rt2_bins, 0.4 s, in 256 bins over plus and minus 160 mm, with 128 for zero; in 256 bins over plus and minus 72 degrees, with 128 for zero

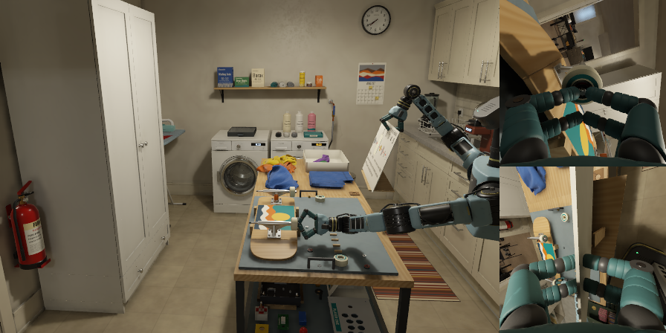R 483 -419 410, 42 13 -90, -86 -27 -44, 0, tips 19 -7 107, 19 5 107, -19 6 107, -19 -7 108. L 736 159 102, 93 38 0, 11 -28 95, 5, tips 19 10 109, 19 -11 109, -19 -7 108, -19 7 108. Base. Camera 237 1502 738, 45 -85 -26, -88 -47 -1

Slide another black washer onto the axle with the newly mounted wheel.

0 128 128 128 128 128 128 255 128 128 128 128 128 128 128 128 128 128 128 128 128 128 128 128 128 128 197 128 135 128 128 121 128 128 119 129 128 136 129 128 128 128
